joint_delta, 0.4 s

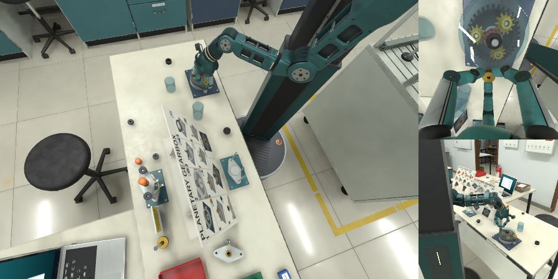R joints 98 6 89 14 -58 159, 47 -401 80, 0 0 -100, -17 98 0, 19, tips 0 -16 150, 15 9 151, -17 10 152. Torso joints 842. Base. Camera 595 -276 787, -37 -4 -93, -26 96 6

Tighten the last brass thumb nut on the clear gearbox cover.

R497497505494501512504t500497500i502501500m498500500 B500500500
